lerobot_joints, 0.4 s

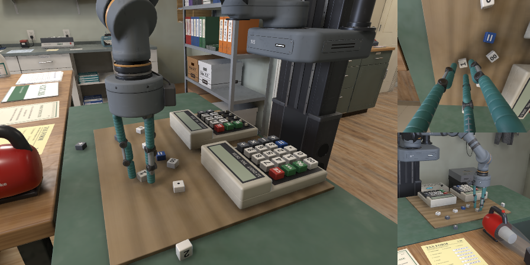R joints 15 -51 69 66 -13 52 -113, 594 238 36, 0 1 -100, -70 -71 -1, 37. Torso joints 883. Camera 663 676 328, -37 -83 -43, -91 41 0
{"j1.pos": 14.6, "j2.pos": -50.5, "j3.pos": 68.7, "j4.pos": 66.4, "j5.pos": -13.5, "j6.pos": 51.9, "j7.pos": -113.1, "grip.pos": 29, "t1.pos": 882.9}

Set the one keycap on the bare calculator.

{"j1.pos": 14.5, "j2.pos": -50.4, "j3.pos": 69.3, "j4.pos": 66.1, "j5.pos": -13.4, "j6.pos": 51.5, "j7.pos": -113.0, "grip.pos": 18, "t1.pos": 882.9}
